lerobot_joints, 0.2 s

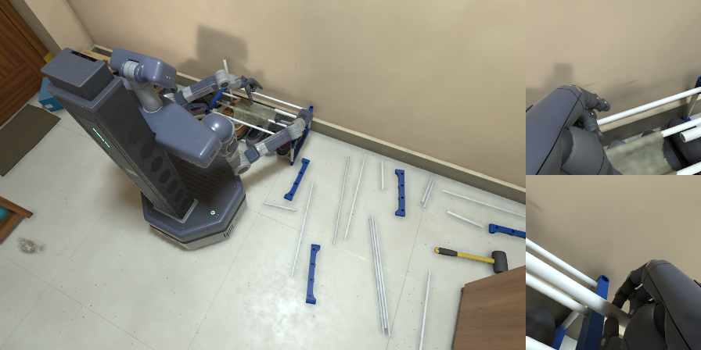R joints 4 18 30 78 34 -47 -49, 594 -346 265, 40 5 -92, 92 0 40, 2, tips 18 34 106, 18 58 107, 6 45 63, -10 43 56, -22 42 51. L joints 8 43 -54 76 24 -57 59, 587 -72 343, 1 -50 -87, -100 -2 0, 70, tips 15 11 123, 15 -105 124, 6 -43 78, -10 -40 70, -21 -39 66. Torso joints 41. Base. Camera -406 -697 1586, 40 26 -88, 46 -89 -5
{"right_j1.pos": 3.9, "right_j2.pos": 18.4, "right_j3.pos": 29.8, "right_j4.pos": 77.6, "right_j5.pos": 34.4, "right_j6.pos": -47.3, "right_j7.pos": -49.3, "right_grip.pos": 2, "right_thumb_x.pos": 17.8, "right_thumb_y.pos": 34.0, "right_thumb_z.pos": 105.9, "right_index_x.pos": 18.4, "right_index_y.pos": 57.7, "right_index_z.pos": 107.5, "right_middle_x.pos": 6.3, "right_middle_y.pos": 44.6, "right_middle_z.pos": 62.7, "right_ring_x.pos": -10.0, "right_ring_y.pos": 43.1, "right_ring_z.pos": 55.7, "right_little_x.pos": -21.9, "right_little_y.pos": 41.8, "right_little_z.pos": 50.6, "left_j1.pos": 8.3, "left_j2.pos": 43.5, "left_j3.pos": -54.0, "left_j4.pos": 75.9, "left_j5.pos": 23.6, "left_j6.pos": -57.5, "left_j7.pos": 58.6, "left_grip.pos": 73, "left_thumb_x.pos": 14.8, "left_thumb_y.pos": 11.4, "left_thumb_z.pos": 123.2, "left_index_x.pos": 15.5, "left_index_y.pos": -104.9, "left_index_z.pos": 124.0, "left_middle_x.pos": 6.1, "left_middle_y.pos": -43.3, "left_middle_z.pos": 78.3, "left_ring_x.pos": -10.0, "left_ring_y.pos": -39.8, "left_ring_z.pos": 70.3, "left_little_x.pos": -21.4, "left_little_y.pos": -39.1, "left_little_z.pos": 65.7, "t1.pos": 40.9, "forward.pos": 0.0, "left.pos": 0.0, "turn_left.pos": 0.0}

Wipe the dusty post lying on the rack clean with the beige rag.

{"right_j1.pos": 3.9, "right_j2.pos": 18.4, "right_j3.pos": 29.8, "right_j4.pos": 77.6, "right_j5.pos": 34.4, "right_j6.pos": -47.4, "right_j7.pos": -49.3, "right_grip.pos": 0, "right_thumb_x.pos": 20.6, "right_thumb_y.pos": 52.9, "right_thumb_z.pos": 94.0, "right_index_x.pos": 22.5, "right_index_y.pos": 39.4, "right_index_z.pos": 96.0, "right_middle_x.pos": 6.3, "right_middle_y.pos": 44.6, "right_middle_z.pos": 62.7, "right_ring_x.pos": -10.1, "right_ring_y.pos": 43.4, "right_ring_z.pos": 55.6, "right_little_x.pos": -21.2, "right_little_y.pos": 41.0, "right_little_z.pos": 51.2, "left_j1.pos": 8.3, "left_j2.pos": 43.5, "left_j3.pos": -54.0, "left_j4.pos": 75.9, "left_j5.pos": 23.6, "left_j6.pos": -57.5, "left_j7.pos": 58.5, "left_grip.pos": 74, "left_thumb_x.pos": 14.7, "left_thumb_y.pos": 12.2, "left_thumb_z.pos": 123.6, "left_index_x.pos": 15.1, "left_index_y.pos": -104.9, "left_index_z.pos": 124.1, "left_middle_x.pos": 6.6, "left_middle_y.pos": -43.1, "left_middle_z.pos": 75.1, "left_ring_x.pos": -10.0, "left_ring_y.pos": -39.8, "left_ring_z.pos": 68.3, "left_little_x.pos": -21.2, "left_little_y.pos": -38.9, "left_little_z.pos": 60.2, "t1.pos": 40.9, "forward.pos": 0.1, "left.pos": 0.0, "turn_left.pos": 0.0}
